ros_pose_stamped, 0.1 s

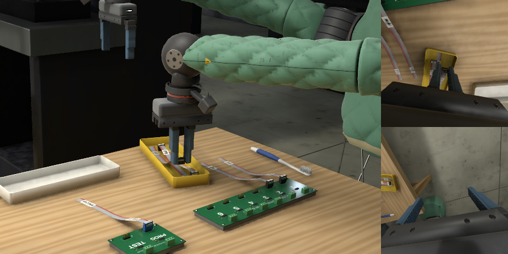R 729 -417 187, 0 0 -100, 0 -100 0, 110. L 832 9 53, 0 0 -100, 96 -27 0, 17. Camera 1549 974 511, -58 -75 -31, -80 60 4
right_pose: {position: {x: 0.7294, y: -0.4174, z: 0.1866}, orientation: {x: -1.000, y: 0.000, z: 0.001, w: 0.001}}
right_gripper: {position: 0.1100}
left_pose: {position: {x: 0.8322, y: 0.0092, z: 0.0532}, orientation: {x: -0.798, y: -0.603, z: 0.000, w: 0.000}}
left_gripper: {position: 0.0165}

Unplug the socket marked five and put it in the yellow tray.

right_pose: {position: {x: 0.7295, y: -0.4174, z: 0.1861}, orientation: {x: -1.000, y: 0.000, z: 0.001, w: 0.001}}
left_pose: {position: {x: 0.8326, y: 0.0105, z: 0.0345}, orientation: {x: -0.798, y: -0.602, z: -0.001, w: 0.000}}
left_gripper: {position: 0.0000}
